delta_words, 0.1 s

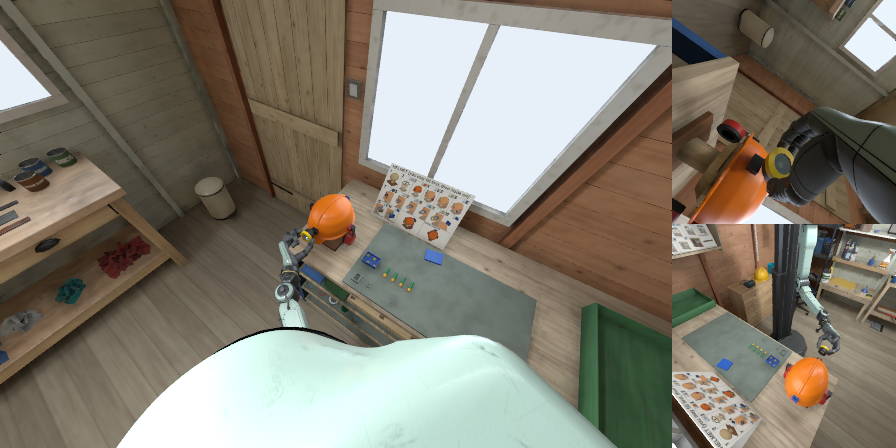R -129 774 538, 59 5 81, -81 0 59, 47, tips 21 23 149, 31 89 150, 8 89 150, -13 51 68. Base. Head -36 52. Camera 980, 0 78 62, 100 0 0

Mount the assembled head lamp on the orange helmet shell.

R right 2 up 2 away 11 tipaway 2 tipright 1 close 14t501523495i499488498m500488497r500500500 B500500500 E501500
